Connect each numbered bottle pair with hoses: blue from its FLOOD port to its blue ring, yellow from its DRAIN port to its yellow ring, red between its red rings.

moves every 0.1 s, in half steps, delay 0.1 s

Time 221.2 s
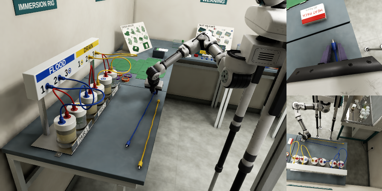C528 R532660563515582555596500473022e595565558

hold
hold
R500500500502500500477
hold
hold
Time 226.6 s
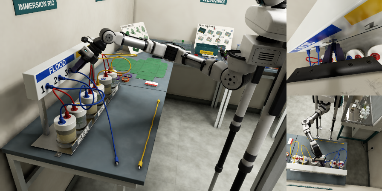C528 R423599486436571470517550585013e544580530

R473500509501504508500
R469502512503506510500
R465502512e495496494
R465502514501506512500
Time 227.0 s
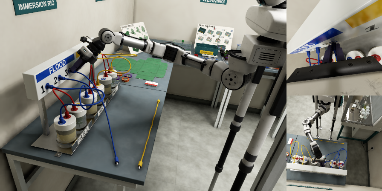C528 R422599486435571471517550585013e543580529

hold
hold
R481502508501504506500
R489500505500502502500
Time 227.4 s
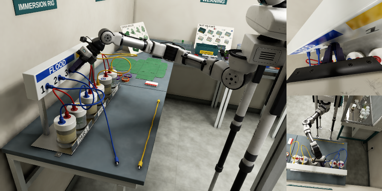C528 R421599486434570471516550585013e543580529

R496500502500502500500
R502500502500500500500
R504500502500500500500
hold
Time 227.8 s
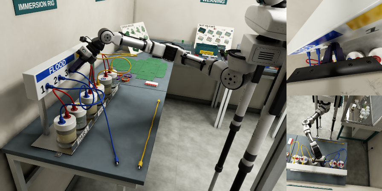C528 R421599486435570471516550585013e543579529

hold
R502500502500500498510
R502500502500500498509
hold
hold
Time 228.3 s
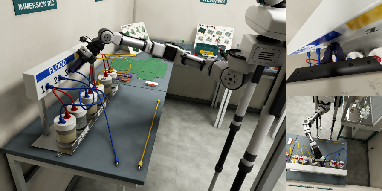C528 R421599486435570471516550585022e543580529

R506494501
R515486504500502500500
R529474505494506497500
R545466503485512490500e527480527
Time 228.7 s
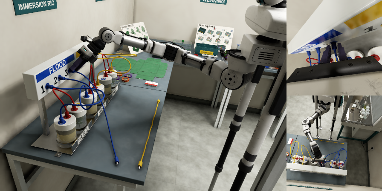C528 R423597487435571471517550585022e544579531

R564458493474524481500
R579456483465534474500
R591458469454546465500e538476532
R598468460447554456500e533476526
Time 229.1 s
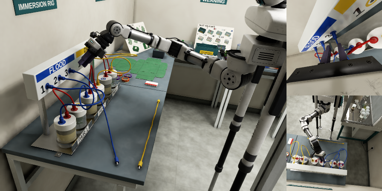C528 R435589485439573469536561571022e550575537

R603476452444560450500e531478523
R605486448444562448500e535480524
R604496444446564448500e533484522
R604502442449566445500e533484520
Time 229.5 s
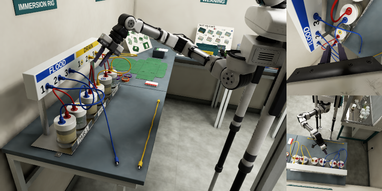C528 R456584476450578463577560521022e558570542

R606506439451568443500e528486517
R606508439455568443500e530482517
R606510439457568443500e530480515
R602512440461568440500e527474511
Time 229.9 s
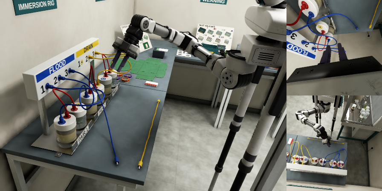C528 R478585464461582458590524463022e565566546

R590522439463570438500e519472504
R571532439467570437500e508472497
R549550438471570437500e490478487
R529566436475570437500e476484481
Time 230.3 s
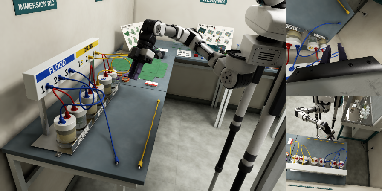C528 R497590452474584453559475423022e569560547

R509580435476572436500e458490471
R493590436480572436500e447496464
R487594437484572435500e441502457
R487596437486572435500e440506453
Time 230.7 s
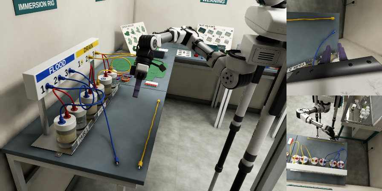C528 R500606439487585449496448415022e561558541

R487596437490572435500e437512447
R487596437494572432500e435518441
R485596439496568434500e437526439
R482596446499564440500e441536438
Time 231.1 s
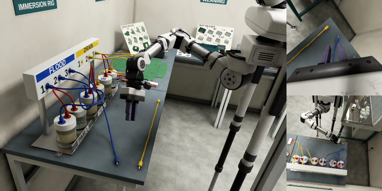C528 R497626425501584446432461438022e547560530

R473592457502554449500e449546445
R464584470501542460500e456550449
R460572485501528474500
R461556494500516486500
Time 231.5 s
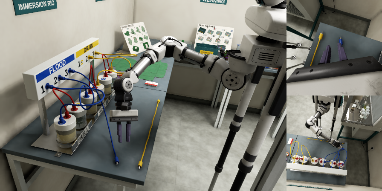C528 R491645416511582444405493471022e536569518

R468536502
R476518503500502500500
R486506504
hold
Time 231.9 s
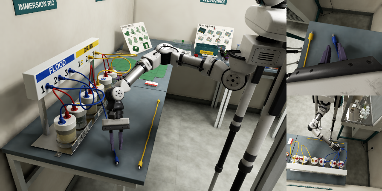C528 R485654415513582444403500478022e533577514

R500500500
hold
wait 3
R503504494
R504508485502498500500
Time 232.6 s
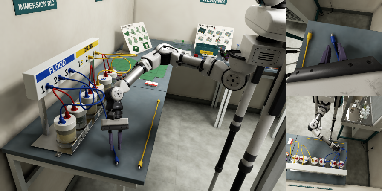C528 R484654416512582444402500478022e533577514

R507514475502496500500
R509520471502496500500
R507524475
R504522481
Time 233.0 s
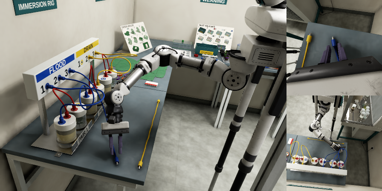C528 R485657411514582445403500476022e531579510

R503516490
R501510494
R502506496
hold
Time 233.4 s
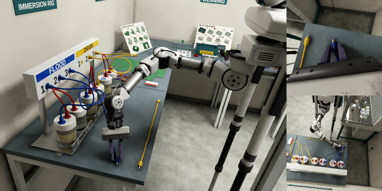C528 R486660408514582445403500476022e530581508

hold
hold
R500498500500500500477
hold
hold
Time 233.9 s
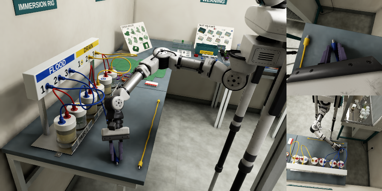C528 R486660408514582445403500476022e530581508

hold
hold
hold
R502496500e500488498
R504486502
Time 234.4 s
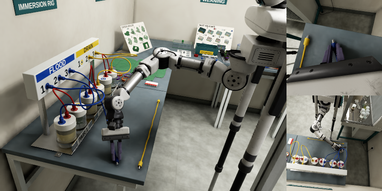C528 R486660408514582445403500476013e530581508

R517474504
R533462508
R549450521502498504500
R553442540507496509500
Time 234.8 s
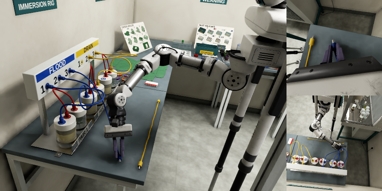C528 R490656409514583445403500476013e531576510

R550438567514494516500e550402551
R537438590519492524500e563402555
R521440610526490529500e572432568
R506438624530490535500e578472582
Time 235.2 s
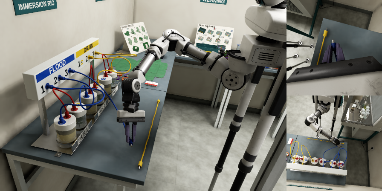C528 R500643422505588453405491472013e541557520

R495438633534488536500e578498584
R490438636536486536500e578514580
R480442637538488534500e574510566
R470450636540488534500e567510553
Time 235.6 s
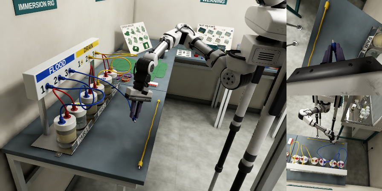C528 R500630448485595474412475459013e558555537

R455460636542488531500e555500536
R441472636544488529500e542510529
R427480635543488527500e531508521
R421486634545490525500e521498512
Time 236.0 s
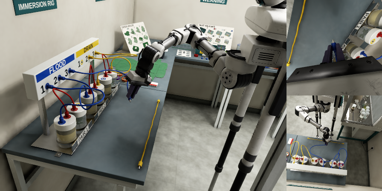C528 R492622477464593499423470443013e570556546

R419488634547490525500e515494506
R419488634547490525500e509518511
R421488632549490523500
R421490632548492519500
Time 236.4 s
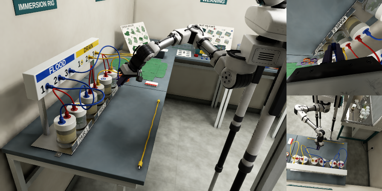C528 R476619504448582524433478429013e574557549

R423492620544494517500e487502493
R427500603538496514500e481506492
R437508580531498510500e475514491
R448514554521498508500e473522491
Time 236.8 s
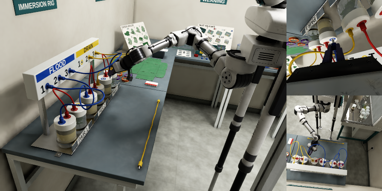C528 R460617529437564544438494422013e572558548

R462518533511500505500e477520493
R474516515504500502500
R485510506
R494506501
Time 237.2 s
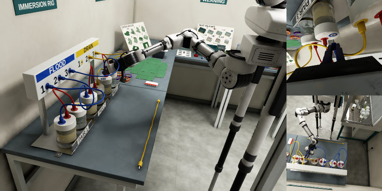C528 R451620537435557550439500421013e567562547

hold
hold
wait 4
R500506500
R498512498
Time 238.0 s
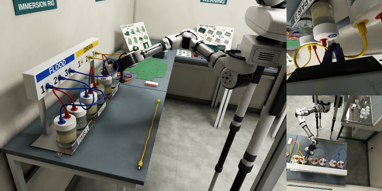C528 R451621537435557550439500421013e567563547

R498514498
R498514500
R500516500
R500518500
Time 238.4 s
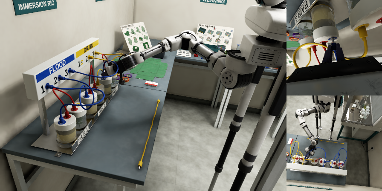C528 R450623537435557550439500421013e566565547

R500524500498500498500
R500534500495500495500
R500542500495500491500e492512497
R498552500493500489500e489512495
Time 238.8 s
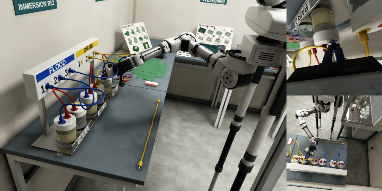C528 R450626537435557550439500421013e566567547

R498552500493500489500
R498558500490500487500
hold
R498556502
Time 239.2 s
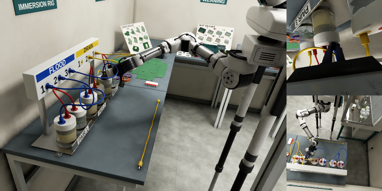C528 R450627537435557550439500421014e565567546

R500542500495500491500
R500524500497500494500
R500510500498500498500
R500498500500500500500e502490500
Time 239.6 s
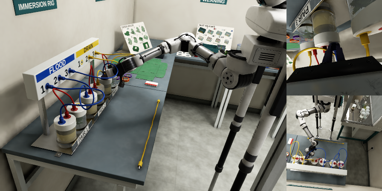C528 R450627537435557550439500421013e565567547

R500494500
hold
hold
R500496498500500502511
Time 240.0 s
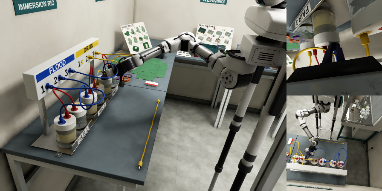C528 R450627537435558550439500421013e565566547

R500498498
hold
R502498498
R507496495
R517490490
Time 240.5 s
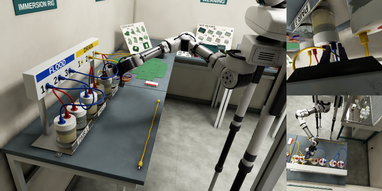C528 R450627537435557550439500421024e565566547

R536484484
R556480479e534474512
R582476474e552462518
R604478474e565466523
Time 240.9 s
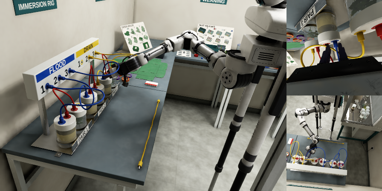C528 R457624534435557550439500421024e570563548

R620486476e577468525
R626496473496500500500e584498531
R616504460486502498500e578526533
R598512440471504497500e559534525
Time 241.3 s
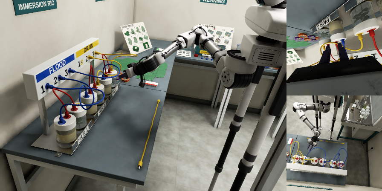C528 R481620528435557550439499421024e585558554

R570522413455508495500e524536513
R550532390443512491500e493550509
R531538370432516486500e464568504
R522542357423518483500e451580498
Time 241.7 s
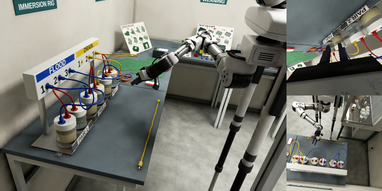C528 R497624511439571534435479427024e592566558

R517542353423520479500e443586491
R517540351425522475500e440590483
R519538351428524468500e437590475
R519536353431524462500e436592465
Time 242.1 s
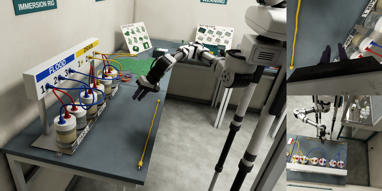C528 R502632481453588499421457456024e581583556

R521534353435524457500e439592459
R521532355438524455500e444592452
R522532357444522450500e447592446
R520532363448520450500e455590441
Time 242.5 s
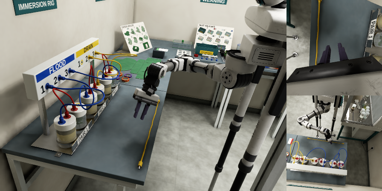C528 R506639450477590462405471491024e568602548

R517536373456516455500e463582440
R515540389468512463500e471572443
R510542414479508476500e480554452
R507540437488504487500
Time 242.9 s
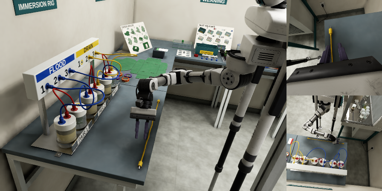C528 R510647423498578437400504507024e559619535

R501530460493502495500
R501522478
R501512490
hold
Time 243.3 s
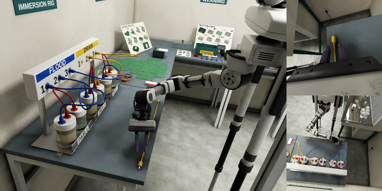C528 R511653413502574432401511509024e557625529

hold
hold
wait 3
R499506488502498500500
R497514474
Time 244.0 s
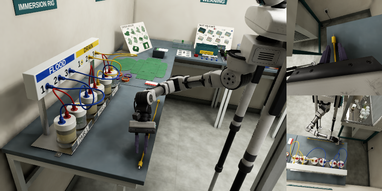C528 R511654413502574432401510509024e557626529

R498520468502498500500
R499524470
R499520476
R502516484
